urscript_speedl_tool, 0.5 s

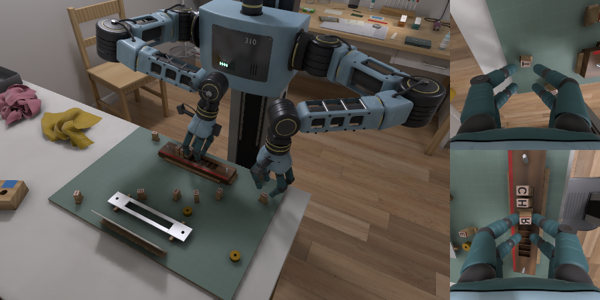R -68 602 665, -24 97 -7, 44 17 88, 16, tips 19 -15 131, 19 17 131, -19 16 130, -19 -14 131. L 143 596 532, 0 100 0, -77 0 64, 24, tips 19 20 131, 19 -20 131, -19 -20 131, -19 20 131. Base. Camera 659, 2 66 75, 100 -4 0

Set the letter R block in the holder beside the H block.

speedl(in_tool([0.007, -0.009, 0.010, -0.30, -0.27, 0.00]), a=5) # right
rq_move(225) # right
set_thumb([0.000, 0.000, 0.000]) # right
set_index([0.000, 0.000, 0.000]) # right
set_middle([0.000, 0.000, 0.000]) # right
set_ring([0.000, 0.000, 0.000]) # right
speedl(in_tool([0.000, 0.001, 0.000, 0.00, 0.00, 0.00]), a=5) # left
rq_move(200) # left
set_thumb([0.000, 0.000, 0.000]) # left
set_index([0.000, 0.000, 0.000]) # left
set_middle([0.000, 0.000, 0.000]) # left
set_ring([0.000, 0.000, 0.000]) # left
set_base([0.000, 0.000, 0.000])
